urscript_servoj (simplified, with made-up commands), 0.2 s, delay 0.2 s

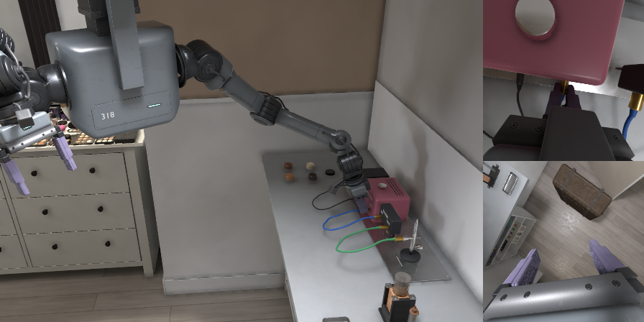R joints -4 119 33 139 -65 31 -36, 356 -279 539, 23 17 -96, 30 -95 -10, 94. L joints -14 47 22 62 -45 -39 87, 304 735 53, 16 30 -94, 88 -48 0, 13. Torso joints 684. Base. Camera 1224 -344 962, -76 46 -46, 53 85 -3
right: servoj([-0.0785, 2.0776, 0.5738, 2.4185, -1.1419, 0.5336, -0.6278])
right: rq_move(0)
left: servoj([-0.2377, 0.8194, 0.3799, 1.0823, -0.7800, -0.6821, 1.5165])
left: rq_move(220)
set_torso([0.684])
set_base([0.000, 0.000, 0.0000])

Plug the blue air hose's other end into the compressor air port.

right: servoj([-0.0889, 2.0839, 0.5798, 2.4181, -1.1290, 0.5295, -0.6171])
left: servoj([-0.2011, 0.8427, 0.3577, 1.0424, -0.7198, -0.6734, 1.4814])
left: rq_move(255)
set_base([0.000, 0.000, -0.0001])
